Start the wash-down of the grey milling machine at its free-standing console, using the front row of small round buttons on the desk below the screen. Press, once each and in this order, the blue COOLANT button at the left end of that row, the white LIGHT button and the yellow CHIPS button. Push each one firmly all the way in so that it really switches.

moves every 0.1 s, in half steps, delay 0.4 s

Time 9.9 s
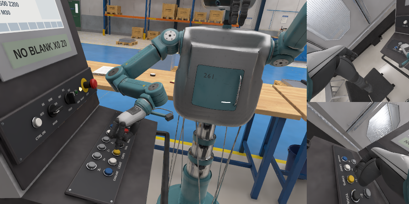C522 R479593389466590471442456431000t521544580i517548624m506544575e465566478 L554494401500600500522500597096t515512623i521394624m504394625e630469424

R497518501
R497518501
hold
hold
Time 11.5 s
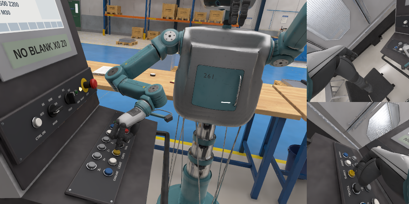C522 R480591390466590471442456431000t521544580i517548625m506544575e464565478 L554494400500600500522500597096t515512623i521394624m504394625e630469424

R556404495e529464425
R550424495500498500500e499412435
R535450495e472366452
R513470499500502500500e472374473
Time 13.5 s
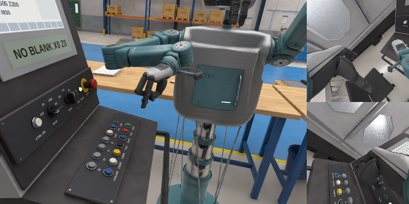C522 R497556388466590471442456431000t521544580i517548625m506544575e465536455 L554494401500600500522500597096t515512623i521394624m504394625e630469424

hold
hold
hold
hold
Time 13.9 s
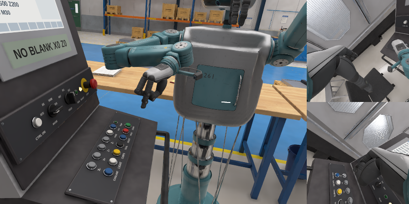C522 R497556388466590471442456431000t521544580i517548625m506544575e465536455 L554494401500600500522500597096t515512623i521394624m504394625e630469424

hold
hold
hold
hold
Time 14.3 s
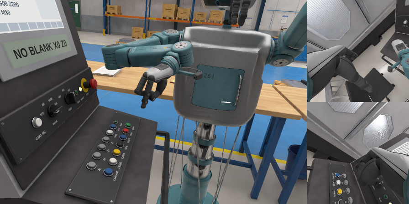C522 R497556388466590471442456431000t521544580i517548625m506544575e465536455 L554494401500600500522500597096t515512623i521394624m504394625e630469424

hold
hold
hold
hold
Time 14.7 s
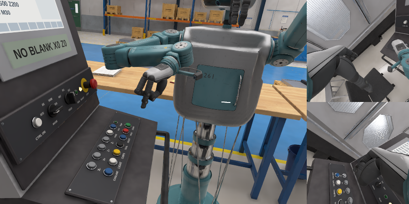C522 R497556388466590471442456431000t521544580i517548625m506544575e465536455 L554494401500600500522500597096t515512623i521394624m504394625e630469424

hold
hold
hold
hold
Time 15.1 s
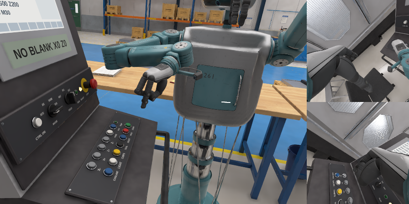C522 R497556388466590471442456431000t521544580i517548625m506544575e465536455 L554494401500600500522500597096t515512623i521394624m504394625e630469424

done
